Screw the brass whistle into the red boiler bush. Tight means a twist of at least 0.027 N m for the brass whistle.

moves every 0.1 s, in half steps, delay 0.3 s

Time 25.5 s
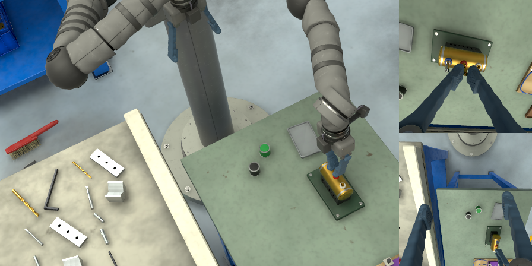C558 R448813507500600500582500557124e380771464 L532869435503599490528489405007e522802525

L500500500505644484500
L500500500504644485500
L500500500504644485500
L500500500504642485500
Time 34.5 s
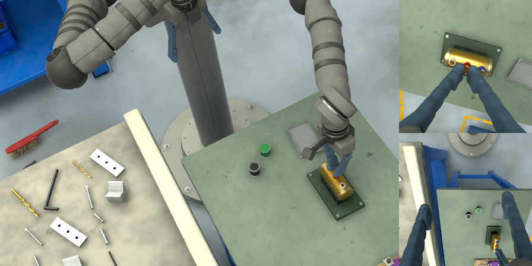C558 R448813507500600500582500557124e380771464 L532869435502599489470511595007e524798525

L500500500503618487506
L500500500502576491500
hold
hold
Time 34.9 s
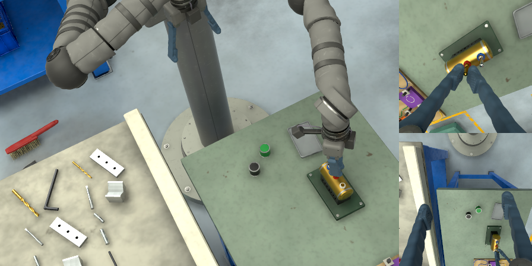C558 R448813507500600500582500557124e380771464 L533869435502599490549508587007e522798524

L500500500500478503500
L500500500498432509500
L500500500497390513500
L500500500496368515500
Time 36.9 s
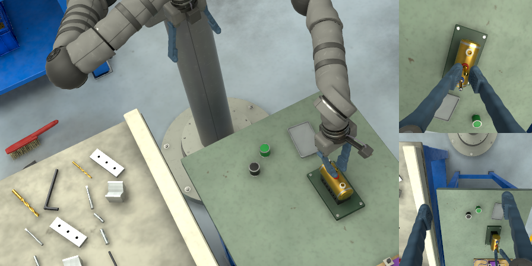C558 R448813507500600500582500557124e380771464 L533869435503599489429494430013e524801525

L500500500497356516500
L500500500496358515500e494512498
L500500500496358515500
L499500502496358515500
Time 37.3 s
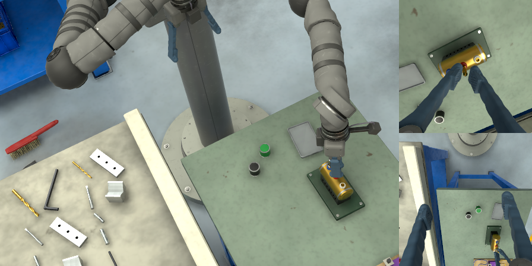C558 R448813507500600500582500557124e380771464 L533869435503599490504490401013e522801524

L500500500496356515500
L500500500496356515500
L500500500496356515500
L500500500495358516500
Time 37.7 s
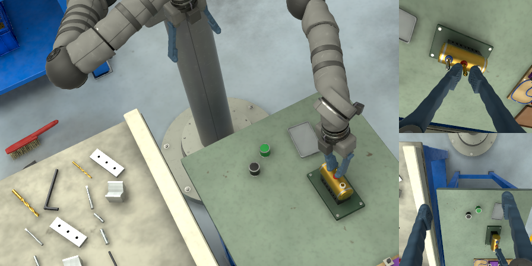C558 R448813507500600500582500557124e380771464 L533869435503599490576491436013e522803524

L500500500497382513500
L500502500498426509500
L500500500
hold
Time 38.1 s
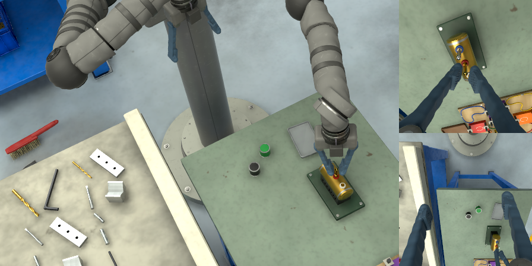C558 R448813507500600500582500557124e380771464 L532869435503599490599499513013e521803524

hold
hold
L500500500500500500495
hold
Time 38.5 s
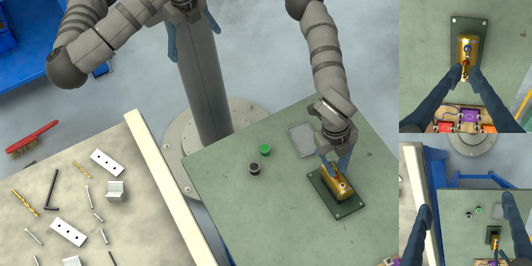C558 R448813507500600500582500557124e380771464 L533869435502599490594501535013e521803524

hold
hold
L500500500500508500500
L500500500501546496500
L500500500503590490500
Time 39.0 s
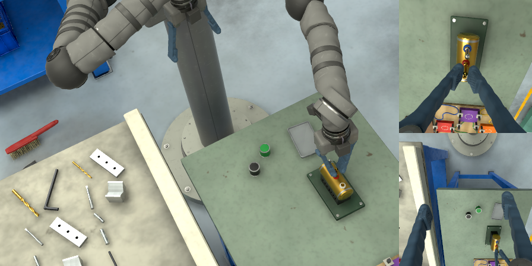C558 R448813507500600500582500557124e380771464 L533869435502599490594501535007e521803524

L500500500503622487500
L500500500504636485500
L500500500504640485500
L500500500503642484500
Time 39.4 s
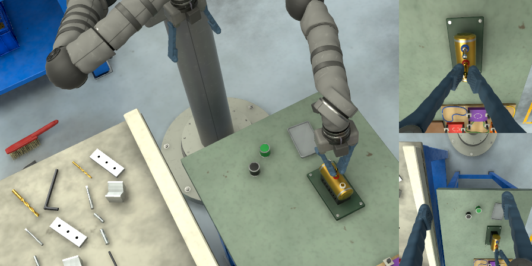C558 R448813507500600500582500557124e380771464 L532869435503599490600498505007e521803524

L500500500503644484500
L500500500503644484500
L500500500505642484500
L500500500505642484500
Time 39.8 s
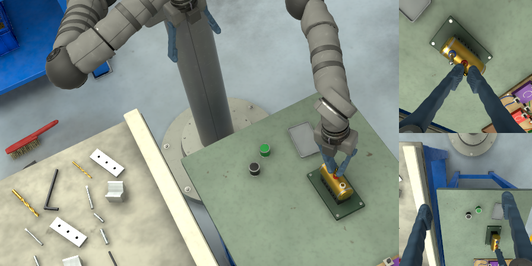C558 R448813507500600500582500557124e380771464 L532869435503599490572491431007e522802525

L500500500504642485500
L500500500504644485500
L500500500504644485500
L500500500503644484500
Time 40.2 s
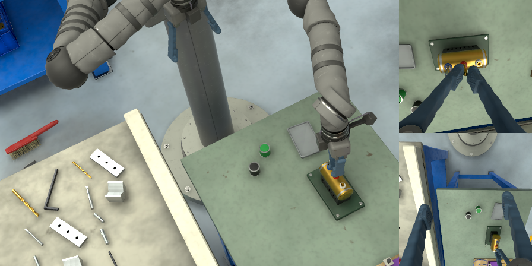C558 R448813507500600500582500557124e380771464 L532869435503599490497490401007e523801525

L500500500503642484500
L500500500504642485500
L500500500504642485500e500502500
L500500500504642485500
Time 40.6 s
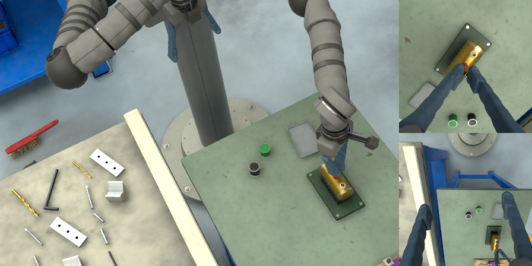C558 R448813507500600500582500557124e380771464 L532869435503599489424495435007e524800525

L500500500504642485500
L500500500503644484500
L500500500504644485500
L500500500504644485500
